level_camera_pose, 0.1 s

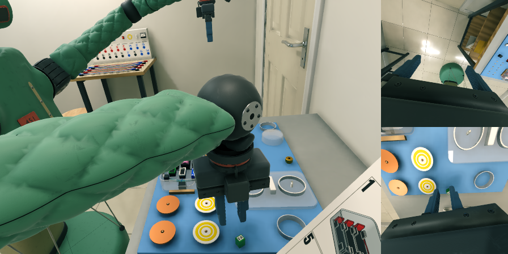R 35 340 286, 0 100 0, 99 0 12, 25. L 63 143 1029, 0 100 0, -4 0 -100, 110. Base. Camera 402, -5 48 88, 99 11 0
R509585322500600500599500512025 L516536507500600500496500400110 B500500500

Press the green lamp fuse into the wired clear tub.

R511586316500600500592500539025
